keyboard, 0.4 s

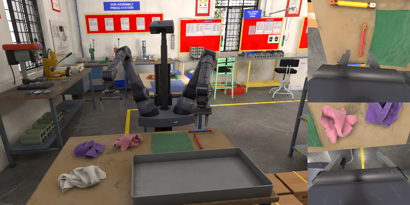R -289 452 1239, 0 100 0, -100 0 -8, 110. L 288 540 1156, 1 100 0, -100 1 -5, 52. Base. Camera 665, -1 32 95, 100 3 0

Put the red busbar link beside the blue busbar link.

L> a13 f51 s3 x8
